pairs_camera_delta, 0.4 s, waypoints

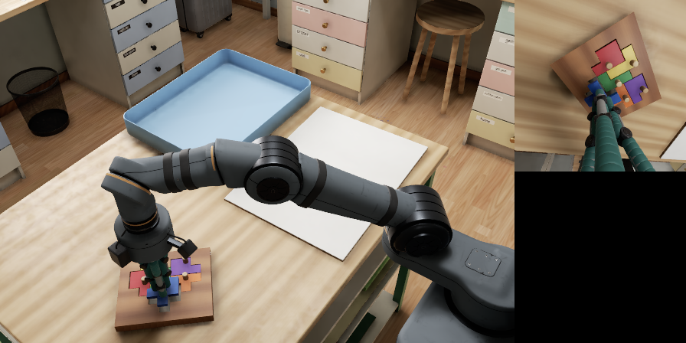R -195 233 1074, 5 73 68, -32 -63 71, 10. Camera 957, -5 -73 -68

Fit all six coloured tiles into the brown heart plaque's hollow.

position x=+0 y=+8 z=+8 rotation rx=+0.0 ry=+0.2 rz=+0.2 grip=-4
